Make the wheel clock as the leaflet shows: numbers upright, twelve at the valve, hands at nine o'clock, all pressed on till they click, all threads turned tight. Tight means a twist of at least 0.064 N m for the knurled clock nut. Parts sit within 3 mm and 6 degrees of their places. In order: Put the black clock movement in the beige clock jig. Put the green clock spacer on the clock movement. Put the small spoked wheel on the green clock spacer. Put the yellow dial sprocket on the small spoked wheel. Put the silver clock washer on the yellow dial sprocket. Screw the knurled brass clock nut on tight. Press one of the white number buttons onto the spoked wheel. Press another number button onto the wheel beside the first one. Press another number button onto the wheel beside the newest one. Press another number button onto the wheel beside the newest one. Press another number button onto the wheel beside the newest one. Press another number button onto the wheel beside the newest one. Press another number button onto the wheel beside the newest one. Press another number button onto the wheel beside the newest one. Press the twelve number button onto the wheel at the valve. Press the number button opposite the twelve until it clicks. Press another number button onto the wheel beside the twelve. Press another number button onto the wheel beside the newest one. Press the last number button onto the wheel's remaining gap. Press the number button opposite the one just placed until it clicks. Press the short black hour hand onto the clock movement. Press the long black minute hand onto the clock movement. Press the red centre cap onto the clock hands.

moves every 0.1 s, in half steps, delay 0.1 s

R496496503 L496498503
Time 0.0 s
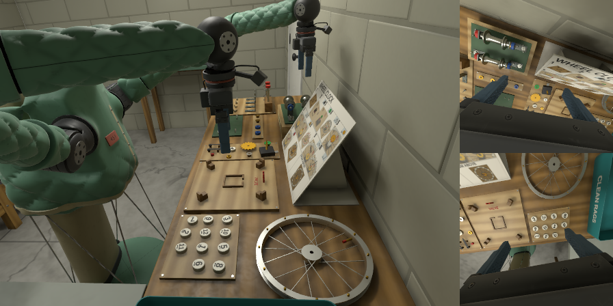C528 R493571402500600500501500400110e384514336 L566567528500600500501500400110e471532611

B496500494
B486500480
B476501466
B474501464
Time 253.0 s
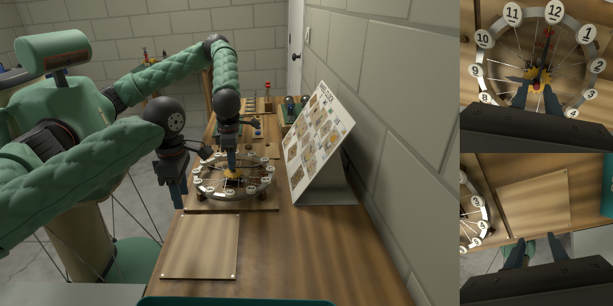C528 R462605391500600500492500400045e368576312 L492621454500600501492500400030e479544578

L498480502e499494492
L497460507e494484499
L493436516e491480508
L488430537e487476529
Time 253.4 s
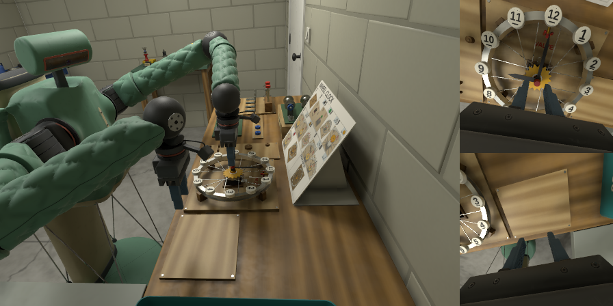C528 R462605391500600500492500400045e368576312 L492616455500600500492500400030e478541579

L480436562
L472458586
L467478603e478498593
L465492614500500500512e473502602
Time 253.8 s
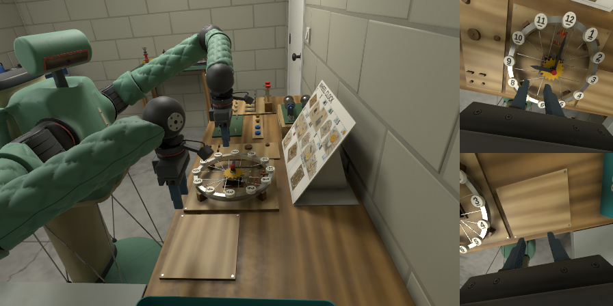C528 R462605391500600500492500400045e368576312 L488605469500600500492500400030e474535591

L463496614e471508602
L461498616e467512603
L463500614e463516602
L463498614e457518603
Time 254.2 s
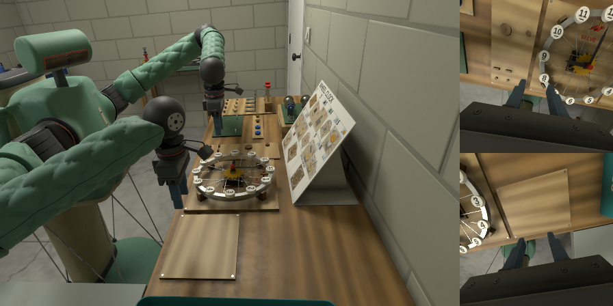C528 R462605391500600500492500400045e367576312 L481605492500600500492500400042e467535614

L464498610e454520597
L468498597
L474498584
L480498562
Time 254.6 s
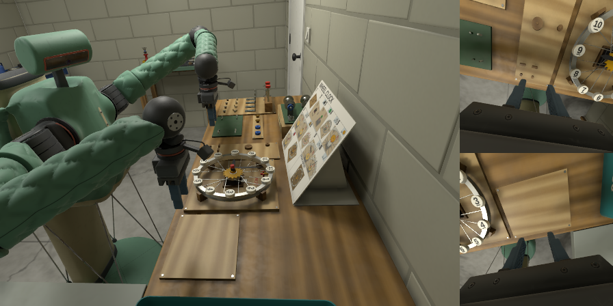C528 R462605391500600500492500400045e367576312 L474605514500600500492500400042e456538636

L486498539
L492498522
hold
hold
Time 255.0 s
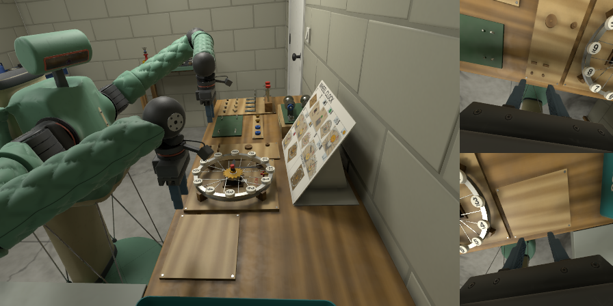C528 R462605391500600500492500400045e367576312 L472605521500600500492500400042e451541645

hold
hold
hold
hold
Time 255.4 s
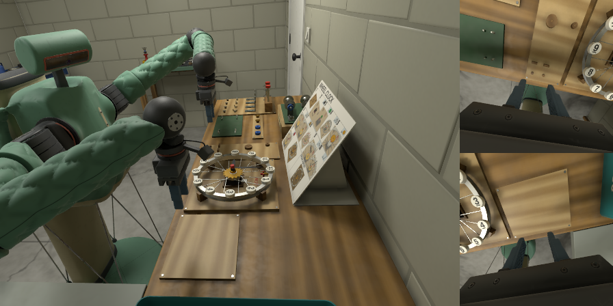C528 R462605391500600500492500400045e367576312 L472605521500600500492500400042e451541645

hold
hold
hold
hold
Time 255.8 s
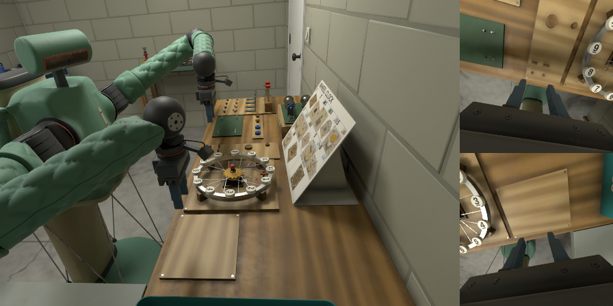C528 R462605391500600500492500400045e367576312 L472605521500600500492500400042e451541645

done
